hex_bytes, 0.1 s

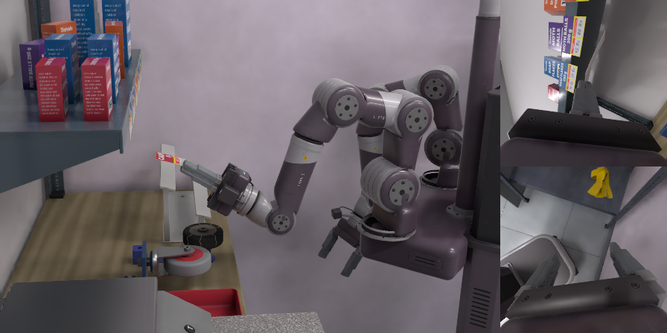R 252 888 1790, -48 86 -17, -54 -14 83, 94. L -124 459 1355, -86 -51 -4, -50 86 -6, 0. Base. Camera 1542, 0 32 95, 100 -1 0

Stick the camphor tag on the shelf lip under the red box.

8037FC7FF8008008000006D57C583C8957FD809FFF800800800
